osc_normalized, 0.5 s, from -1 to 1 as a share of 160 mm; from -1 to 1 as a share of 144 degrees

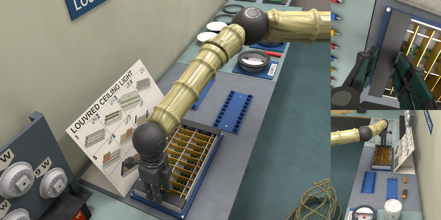R 754 325 69, 0 0 -100, -12 -99 0, 38. Camera 515 742 812, 31 -69 -66, -94 -34 -8

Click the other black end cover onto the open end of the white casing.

[-0.002, 0.005, -0.033, 0.000, 0.000, 0.000, 0.33]
